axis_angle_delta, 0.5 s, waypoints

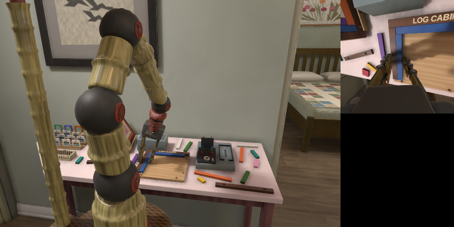R 396 133 41, -8 28 -96, 25 -93 -29, 33. Base. Camera -419 -391 596, 85 41 -33, 43 -90 -1

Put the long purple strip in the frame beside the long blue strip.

position: 0.0 1.1 3.0; rotation: 0.94 0.25 0.23 0.1; gripper: 3.0
base: 0.1 0.0 0.0
